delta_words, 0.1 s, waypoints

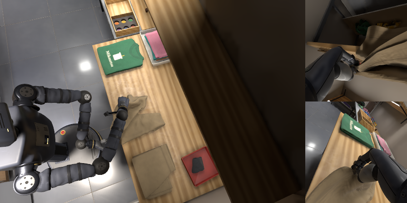R -134 1273 402, -1 99 17, -6 -17 98, 0, tips 15 49 120, 21 58 126, 4 57 126, -13 50 122, -27 52 110. L -175 1318 145, 89 -10 45, -38 -72 58, 0, tips 9 -54 118, 22 -52 125, 3 -61 128, -12 -49 122, -28 -51 109. Base. Camera 2136, 7 95 32, 100 -7 0

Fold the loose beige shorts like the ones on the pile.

R right 18 up 27 near 12 tipaway 2 cw 3t506528482i498474488m501488494r500500500l500500500 L up 1 tipaway 0t511477486i497519490m502518491r500499500l500500500 B500500500
